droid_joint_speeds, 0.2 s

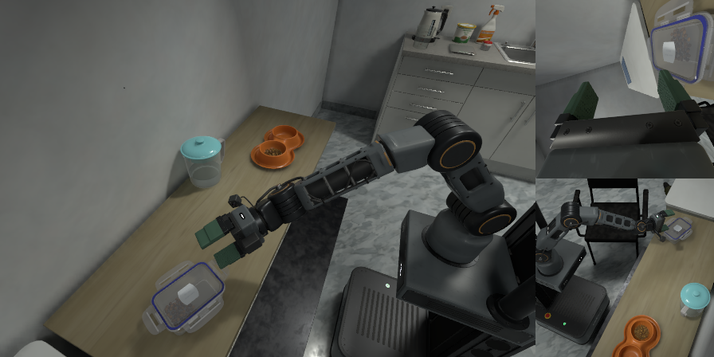R joints -31 37 84 -57 -25 138, 620 413 181, 58 76 -28, -16 -23 -96, 94. Torso joints 437. Camera 398 670 675, 28 -69 -67, -92 -39 3

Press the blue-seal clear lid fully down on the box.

done
